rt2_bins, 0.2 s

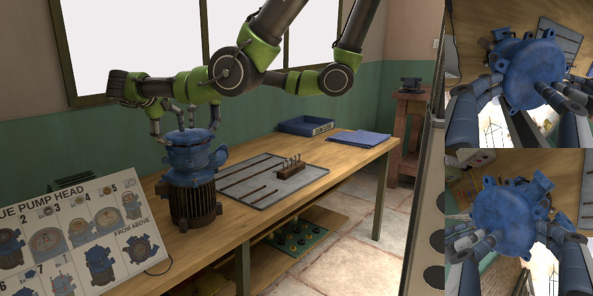R 588 -22 329, 16 41 -90, -35 -83 -44, 51, tips 0 -34 145, 12 34 147, -12 34 147. L 622 81 326, -9 -43 -90, -21 -88 44, 50, tips 0 34 145, 12 -32 146, -12 -33 146. Base. Camera 5 854 592, 47 -83 -31, -87 -48 -4

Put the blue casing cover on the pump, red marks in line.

0 128 128 124 128 128 128 183 128 128 128 128 128 128 128 128 128 128 128 125 128 128 128 185 128 128 128 128 127 129 128 128 129 128 128 128
